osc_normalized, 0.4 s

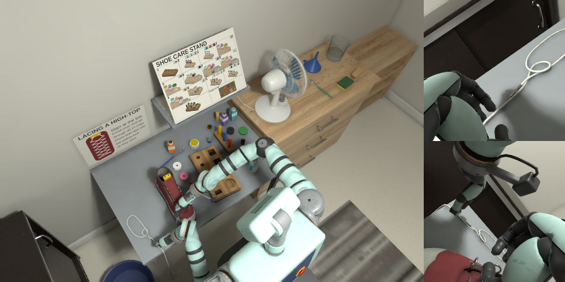R 476 100 93, 10 29 -95, 7 95 30, 5, tips 15 26 90, 15 52 91, 5 36 62. L 422 233 33, 28 -6 -96, -9 -100 4, 11, tips 14 -23 90, 15 -56 91, 6 -37 62. Base. Camera -18 365 1505, 42 -36 -83, -62 -78 3

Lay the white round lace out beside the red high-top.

[0.001, 0.002, -0.001, 0.000, 0.000, 0.000, 0.86, 0.000, 0.000, 0.000, 0.000, 0.000, 0.000, 0.000, 0.000, 0.000, 0.010, 0.190, -0.183, 0.056, 0.105, 0.030, 0.72, 0.000, 0.000, 0.000, 0.000, 0.000, 0.000, 0.000, 0.000, 0.000, 0.000, 0.000, 0.000]
